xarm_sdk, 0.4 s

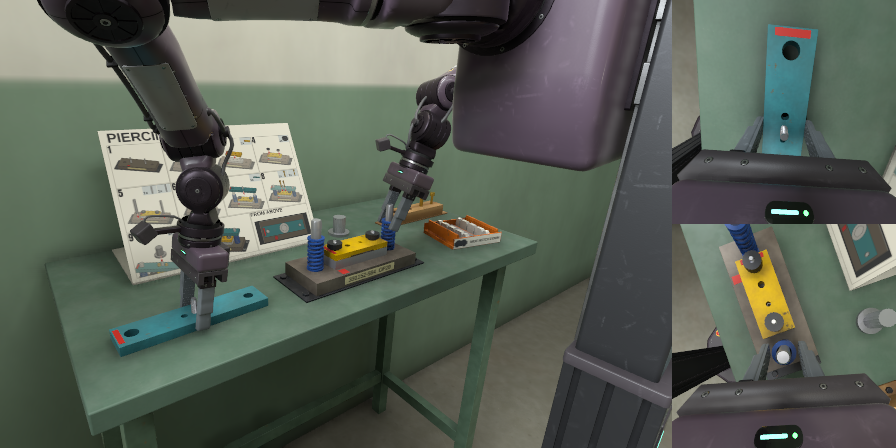R 364 -77 91, 14 35 -93, 93 -36 0, 40. L 405 353 15, 1 14 -99, 100 -7 0, 56. Base. Camera -177 614 391, 67 -66 -34, -69 -72 4
right.set_servo_cartesian([364.3, -76.9, 90.7, 179.9, -21.9, 68.6])
right.set_gripper_position(308)
left.set_servo_cartesian([405.4, 353.2, 15.4, -179.9, -8.1, 85.8])
left.set_gripper_position(431)
base.move(0.0, 0.0, 0.0)

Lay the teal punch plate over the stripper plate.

right.set_servo_cartesian([363.8, -79.7, 98.5, 179.8, -21.9, 68.7])
right.set_gripper_position(359)
left.set_servo_cartesian([405.7, 353.3, 24.7, -179.8, -8.0, 85.8])
left.set_gripper_position(352)
